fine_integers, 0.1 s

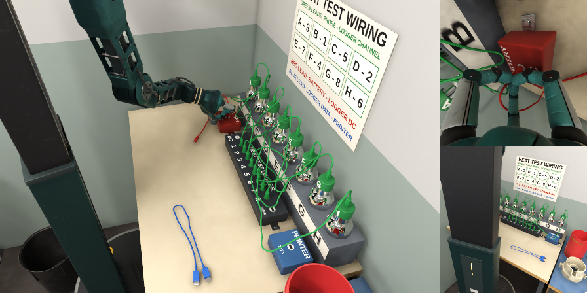R 511 146 67, 72 8 -69, -42 84 -34, 1, tips 0 -10 138, 4 3 134, -9 5 138. Base. Camera -55 -745 797, 39 65 -65, 86 -51 1
51053,14596,6702,-6857,22442,-1876,52,0,-998,13759,449,259,13445,-911,526,13791,0,0,0

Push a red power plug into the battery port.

50974,14620,5871,-6927,22588,-1838,1803,0,1157,11829,-1694,-987,11119,1796,-978,10802,4,0,0
